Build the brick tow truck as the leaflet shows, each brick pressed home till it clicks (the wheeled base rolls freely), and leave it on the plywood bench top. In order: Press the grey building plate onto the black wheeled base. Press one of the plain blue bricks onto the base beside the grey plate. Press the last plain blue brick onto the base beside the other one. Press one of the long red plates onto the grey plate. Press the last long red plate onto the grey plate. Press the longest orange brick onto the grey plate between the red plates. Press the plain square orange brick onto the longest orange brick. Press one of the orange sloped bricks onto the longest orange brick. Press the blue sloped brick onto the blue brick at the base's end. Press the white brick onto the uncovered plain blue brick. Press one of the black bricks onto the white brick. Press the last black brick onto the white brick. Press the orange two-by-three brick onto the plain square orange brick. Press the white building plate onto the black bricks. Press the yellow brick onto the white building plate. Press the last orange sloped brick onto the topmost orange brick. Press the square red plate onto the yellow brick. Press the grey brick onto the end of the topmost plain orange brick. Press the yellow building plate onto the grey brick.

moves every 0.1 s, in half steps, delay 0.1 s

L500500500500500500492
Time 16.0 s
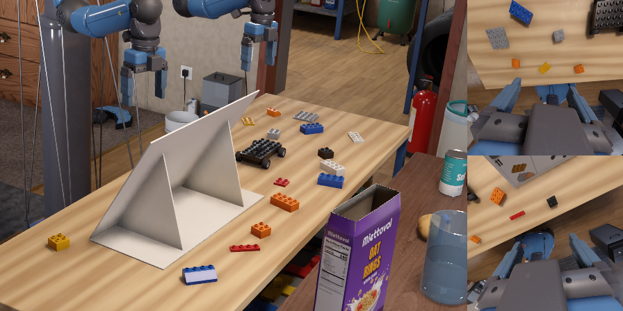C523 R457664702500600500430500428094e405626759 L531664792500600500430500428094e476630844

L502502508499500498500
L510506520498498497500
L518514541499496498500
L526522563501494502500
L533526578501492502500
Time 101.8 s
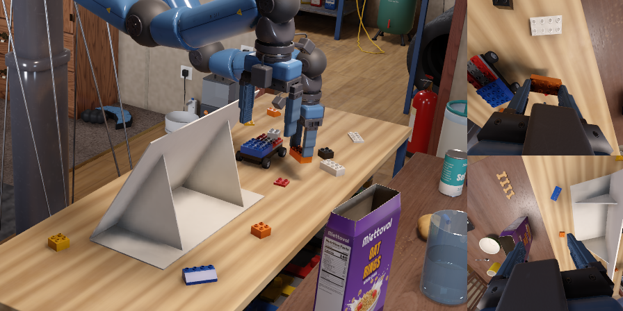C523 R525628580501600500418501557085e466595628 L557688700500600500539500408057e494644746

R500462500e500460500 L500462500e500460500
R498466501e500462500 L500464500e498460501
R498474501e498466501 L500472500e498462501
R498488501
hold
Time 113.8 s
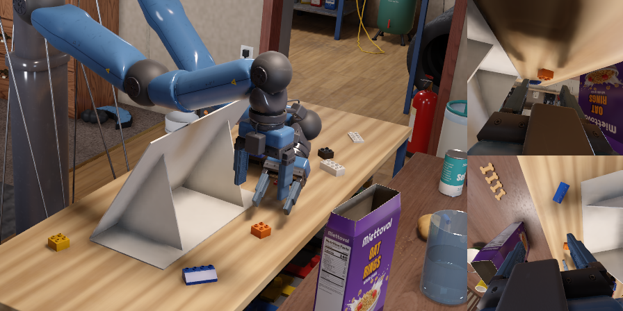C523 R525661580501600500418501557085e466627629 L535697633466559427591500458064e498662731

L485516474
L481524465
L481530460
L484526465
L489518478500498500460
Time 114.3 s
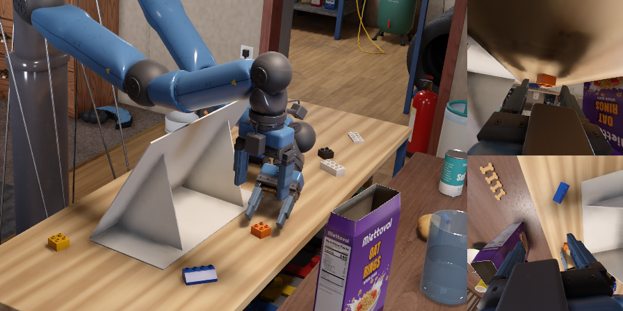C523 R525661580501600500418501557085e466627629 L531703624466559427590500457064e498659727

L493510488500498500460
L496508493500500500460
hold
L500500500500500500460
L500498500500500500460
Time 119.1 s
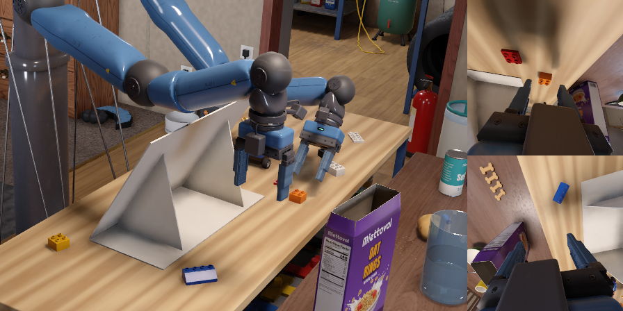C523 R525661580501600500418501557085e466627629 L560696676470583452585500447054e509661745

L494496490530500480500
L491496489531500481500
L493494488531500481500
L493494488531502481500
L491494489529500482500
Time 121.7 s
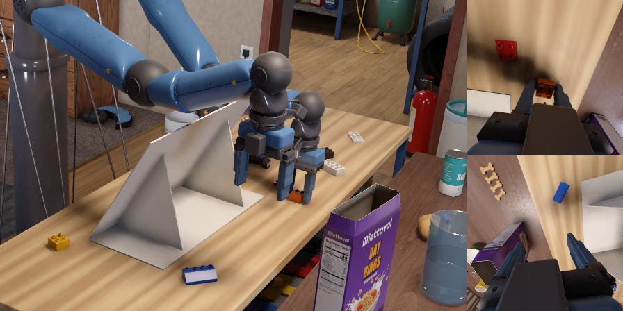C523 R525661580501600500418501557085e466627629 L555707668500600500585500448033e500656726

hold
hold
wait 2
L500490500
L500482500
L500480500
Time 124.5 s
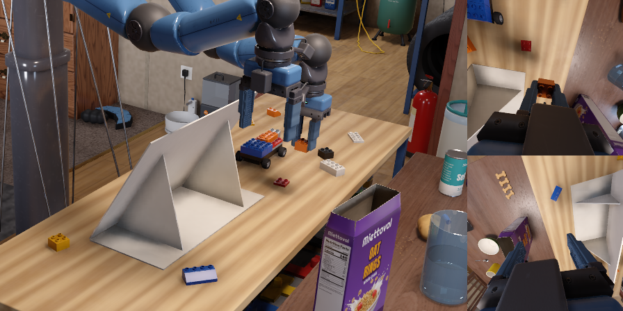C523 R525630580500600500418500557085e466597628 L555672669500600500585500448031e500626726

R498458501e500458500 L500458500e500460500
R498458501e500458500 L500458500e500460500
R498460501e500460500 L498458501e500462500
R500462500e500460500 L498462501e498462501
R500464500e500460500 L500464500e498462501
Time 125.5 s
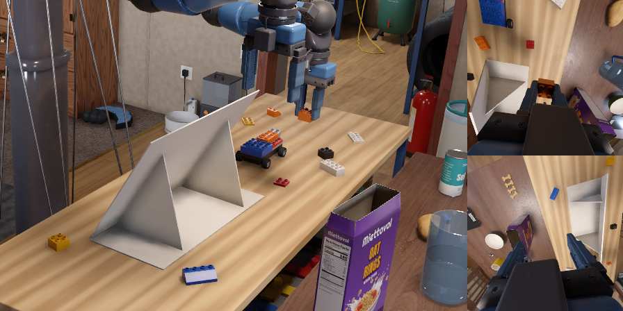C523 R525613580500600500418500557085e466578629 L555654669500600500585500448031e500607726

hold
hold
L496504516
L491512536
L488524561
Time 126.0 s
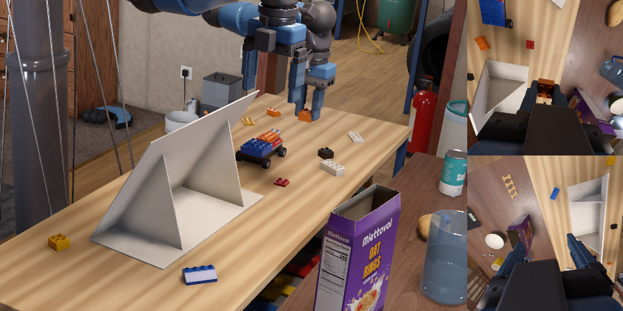C523 R526613580501600500418500557085e466578629 L555655669500600500585500448031e500608727

L485532579500498500500
L481538593
L481538596500498500500
L481538596
L481540596
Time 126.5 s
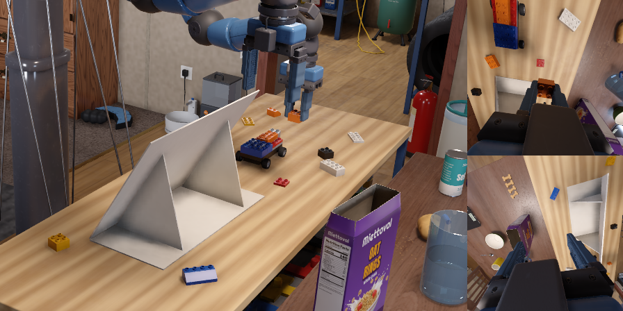C523 R526613580501600500418500557085e466578629 L550664691500600500586499449031e492625742

L479540594501498502500
L479538594
L479538594502498499500
L481538593502498499500
L483534585500498500500
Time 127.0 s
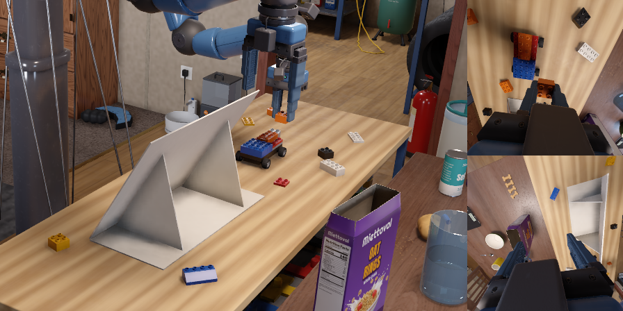C523 R525613580501600500418500557085e466578628 L545675717500600500587500450031e480636759

L484532575500498500500
L486530562
L490526550
L495528534
L497530518
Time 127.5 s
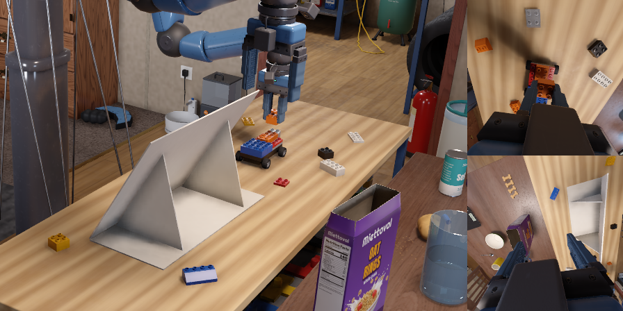C523 R525613580501600500418501557085e466578629 L541683736500600500587500451031e470641769

L498524508
L499516503500498500500
hold
hold
hold
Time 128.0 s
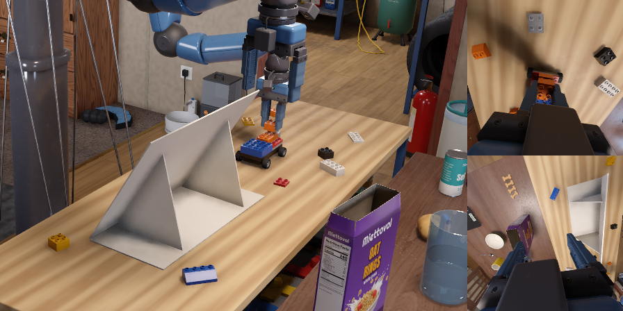C523 R525613580501600500418501557085e466578629 L541689739500600500588500452031e468642771

hold
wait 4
L497506499
L497512499
L497512499
L497508499
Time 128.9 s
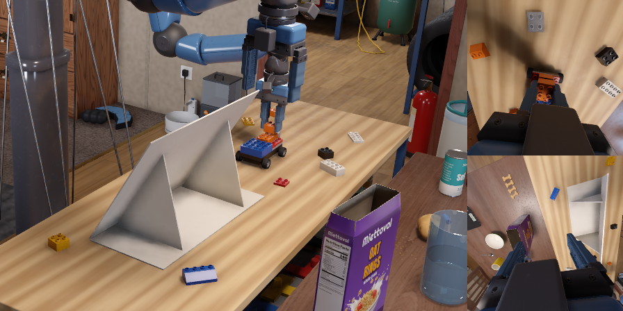C523 R525613580501600500418501557085e466578629 L540691739500600500588500452031e468642771

L500506500
L502504499
L500508500
L498514501
L499520503
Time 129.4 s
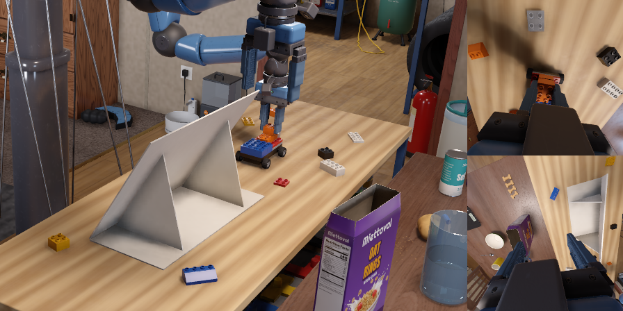C523 R525613580501600500418501557085e466578629 L540692739500600500588500452031e468642771

R503500501 L499524503501500502500
hold
hold
L499512503
L498506501
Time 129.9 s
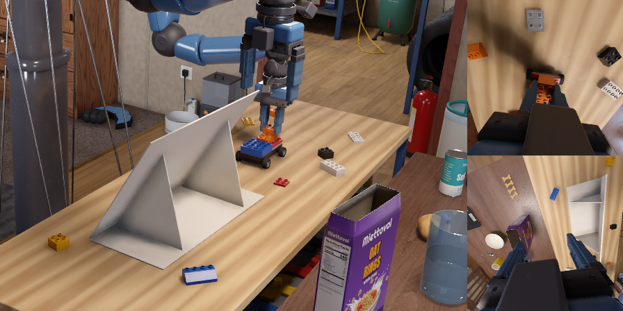C523 R525612580501600500418501557085e466578629 L540693739501600500588499452031e468642771

L500504500
hold
hold
hold
hold
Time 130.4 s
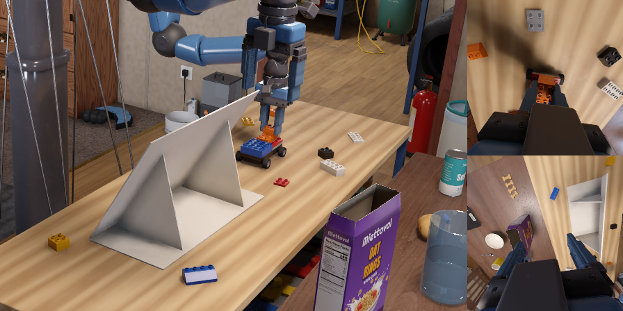C523 R525612580501600500418501557085e466578629 L540693739500600500588500452031e467642771

hold
L500504500500500500510
L500502500500500500504
L501500502500500500507
L501498502
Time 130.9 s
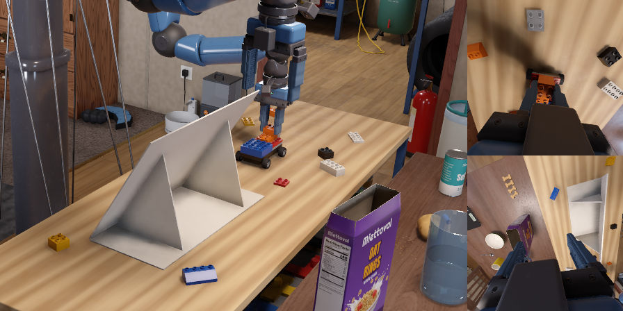C523 R525613580501600500418501557085e466578629 L540693739500600500588500452031e467642771

L500498500
hold
L498496501500500500519
L498484501
L500468504
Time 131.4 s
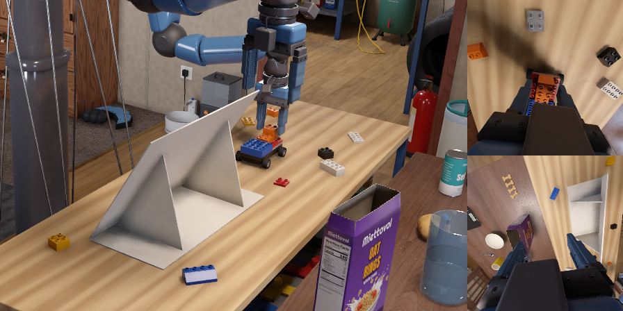C523 R525613580501600500418501557085e466578629 L540692739500600500588500452054e467642771

L502450520500502500500
L504442542500504500500
L506466571500508500500
L508496595501510502500
L509510604501510502500
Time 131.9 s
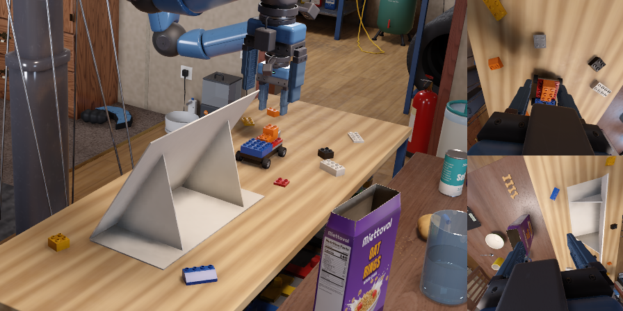C523 R525613580501600500418501557085e466578629 L541681751501600500585499448054e467642773

L509514604500510500500
L511514603500510500500
L511512603500510500500
L509512604502510499500
L509512604502510499500
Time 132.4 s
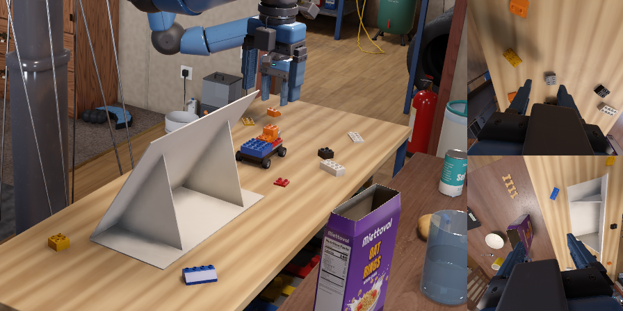C523 R525613580501600500418501557085e466578629 L544685779500600499580499440054e466642778

L512512605502512499500
L512512605503512501500
L509514604503510501500
L510516599502508499500
L508528575500508500500
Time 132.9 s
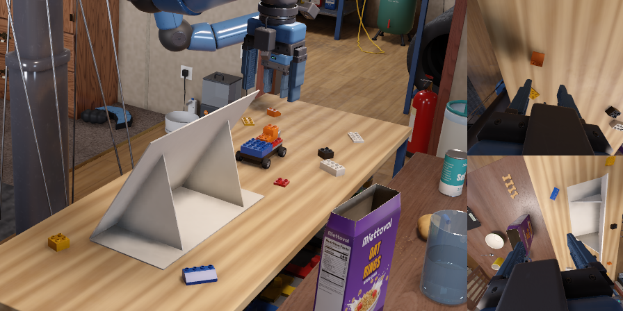C523 R525613580501600500418501557085e466578629 L547688808500600499574500432054e470641784

L507540550
L502540527502502499500
L501528509
L499514498
L499504498
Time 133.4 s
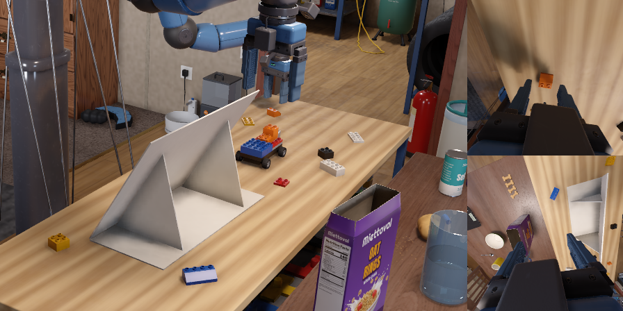C523 R526613580501600500418501557085e466578629 L548697817500600500571499430054e473640788

hold
hold
L500520496
L499538491
L498542492
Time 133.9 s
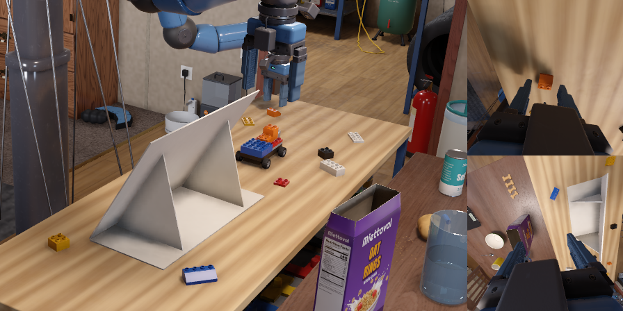C523 R525613580501600500418501557085e466578629 L548700816500600500571500430054e473640788

L498534497500500500460
L500522500500500500460
L501508502500500500460
L500502500
L500500500500500500460
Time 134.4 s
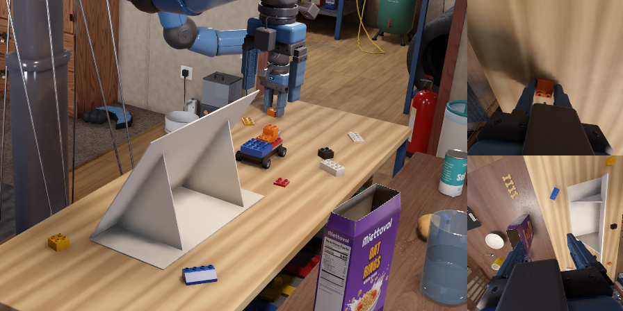C523 R525613580501600500418501557085e466578629 L548707816500600500571500430033e473640788

hold
hold
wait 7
L499482498500502500500
L499464494500506500500
L496454474500526500500
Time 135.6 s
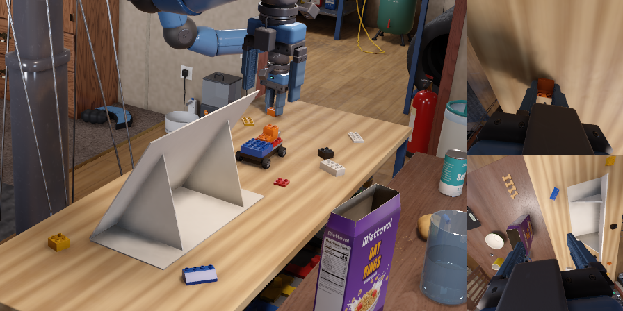C523 R526613580501600500418501557085e466578629 L548705816500600500571500430031e473640788

L493454453500546500500
L490466441500558500500
L491478435500564500500
L490482433500566500500
L490482433498566501500
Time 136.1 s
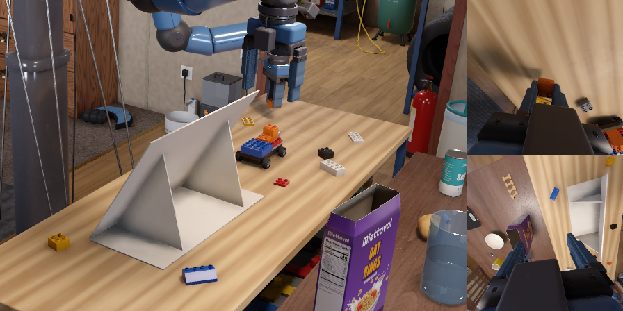C523 R525613580501600500418501557085e466578629 L546695803500600500535500406031e468642783

L490484433498564501500
L490484433500564500500
L491484435500566500500
L490484433498566501500
L490482433498566501500
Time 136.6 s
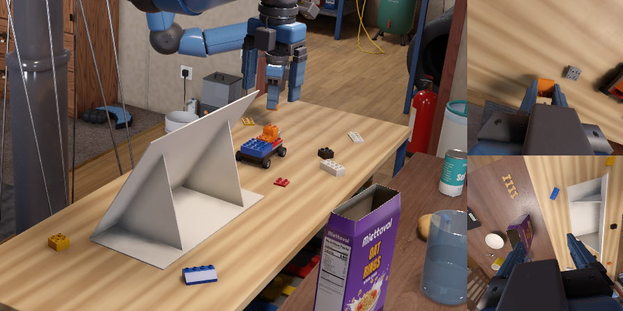C523 R525613580501600500418501557085e466578629 L543691785500600500473500404031e464643780

L493482434500566500500
L493484434500564500500
L490484433498564501500
L490482433498566501500
L491482435499566498500
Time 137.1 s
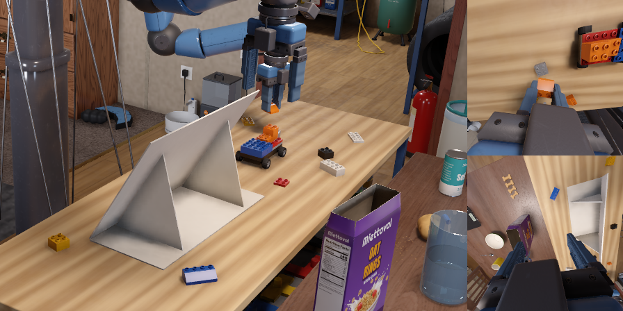C523 R525613580501600500418501557085e466578629 L541686766500600500422500438031e463643777

L491482435499566498500
L490484433498564501500
L490482433498564501500
L492484437500564500500
L493484441500558500500
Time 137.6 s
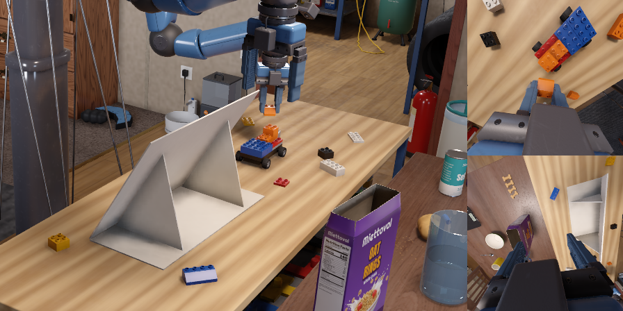C523 R525613580501600500418501557085e466578629 L539681748500600500400500496031e465642773

L491488447500552500500
L493496453500546500500
L495506461498538501500
L496518474498526501500
L497528488500514500500
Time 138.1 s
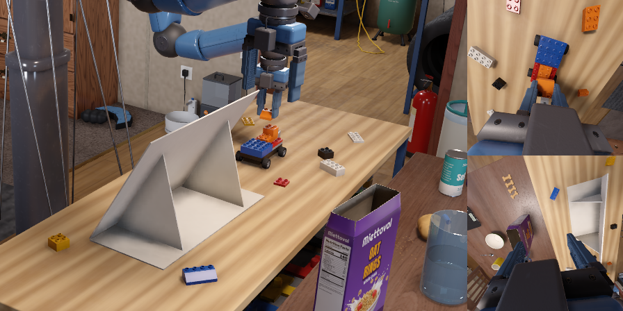C523 R525613580501600500418501557085e466578629 L537680734500600500409500542031e468641769

L498528497500506500500
L500520500
hold
hold
hold
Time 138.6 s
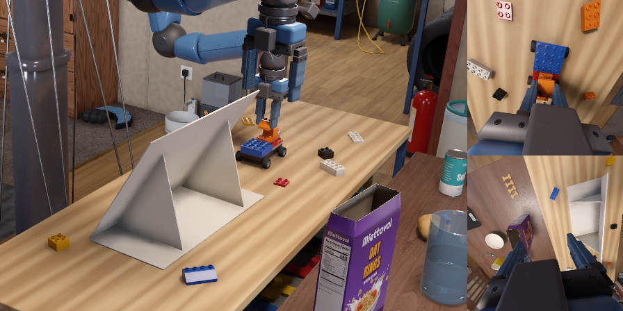C523 R525613580501600500418501557085e466578629 L537686732500600500413500548031e467642769

hold
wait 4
L499508498
L499516498
L498518501
L501516502
